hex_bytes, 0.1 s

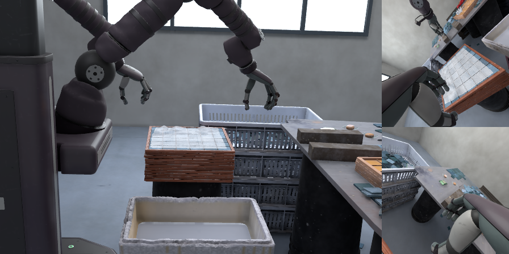R 262 337 1554, 0 100 0, 95 0 31, 65, tips 15 2 140, 21 82 141, 4 81 140, -12 82 136, -28 85 121. L -213 348 1630, 4 98 22, -99 7 -13, 49, tips 15 -10 139, 21 -74 140, 4 -74 140, -13 -75 136, -27 -78 121. Camera 1100, 1 26 96, 100 -3 0

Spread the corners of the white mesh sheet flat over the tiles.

done
